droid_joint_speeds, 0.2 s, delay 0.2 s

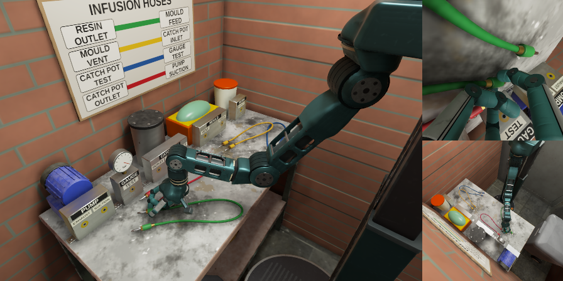R joints -35 27 78 1 -102 -18, 503 343 8, 39 54 -74, 44 60 67, 25, tips 0 29 107, 14 8 150, -15 9 150. Torso joints 710. Base. Camera -16 649 705, 53 -63 -57, -77 -64 0

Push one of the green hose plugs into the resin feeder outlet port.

[0.28, -0.46, 1.11, 0.00, -0.22, -0.03, 0.93, 0.000, 0.000, 0.000, 0.000, 0.000, 0.000, 0.000, 0.000, 0.000, 0.000, 0.000, 0.000, 0.00]
